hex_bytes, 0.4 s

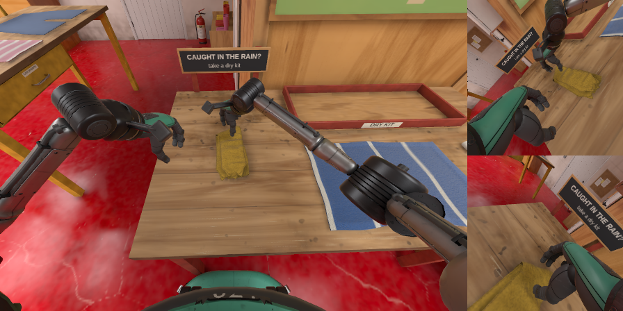R -17 445 484, -1 100 1, -37 -1 93, 45, tips 16 14 124, 24 74 126, 6 74 126, -10 40 66, -22 39 59. L -159 354 298, 1 100 0, -31 0 -95, 40, tips 15 -19 124, 23 -74 125, 6 -74 125, -10 -40 66, -21 -39 59. Base. Head 0 46. Camera 1315, 0 78 62, 100 0 0

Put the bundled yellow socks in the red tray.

86D4D17257FA8008BD8087FF8268008008267FD800827800800800800800800800800800800800800800964800800800800800800800800800800800800800800800800800800800800
